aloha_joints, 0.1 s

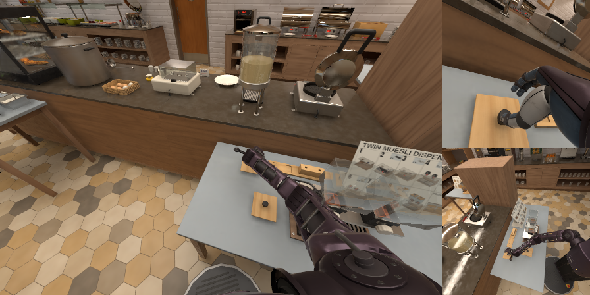R joints 35 31 -41 66 -4 -62 95, 613 -324 85, 31 -2 -95, 53 -82 19, 40, tips 13 13 104, 20 65 106, 5 66 106, -9 34 56, -18 33 50. Torso joints 732. Base. Head -14 46. Camera 129 -23 714, 68 -17 -72, -25 -97 0
[0.616, 0.541, -0.719, 1.145, -0.074, -1.074, 1.659, 0.50, 0.013, 0.013, 0.104, 0.020, 0.065, 0.106, 0.005, 0.066, 0.106, -0.009, 0.034, 0.056, -0.018, 0.033, 0.050, 0.732, 0.000, 0.000, 0.000, -0.251, 0.799]

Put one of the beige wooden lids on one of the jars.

[0.612, 0.528, -0.709, 1.111, -0.089, -1.068, 1.689, 0.50, 0.013, 0.013, 0.104, 0.020, 0.066, 0.105, 0.005, 0.066, 0.106, -0.009, 0.034, 0.056, -0.018, 0.033, 0.050, 0.732, 0.000, 0.000, 0.001, -0.248, 0.798]
